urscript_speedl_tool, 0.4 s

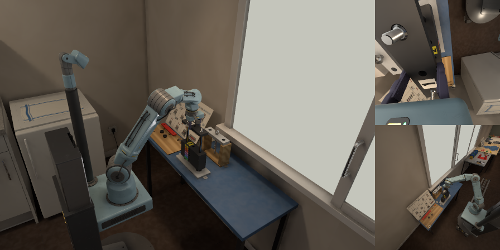R 45 812 1364, -1 100 0, -84 -1 -54, 55. Base. Camera 1108, 2 50 86, 100 -3 0

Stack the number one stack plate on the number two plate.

speedl(in_tool([0.002, 0.001, 0.198, 0.00, 0.00, 0.00]), a=5)
rq_move(202)
set_base([0.000, 0.000, 0.000])
